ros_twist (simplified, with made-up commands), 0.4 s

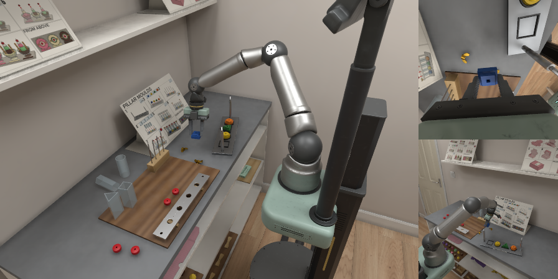R 540 -88 944, -5 25 -97, -98 -19 0, 41. Camera -29 874 1671, 38 -73 -57, -90 -43 -5

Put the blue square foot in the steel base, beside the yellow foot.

twist: {linear: {x: -0.160, y: -0.177, z: -0.061}, angular: {x: 0.00, y: 0.01, z: 0.16}}
gripper: {position: 0.001}
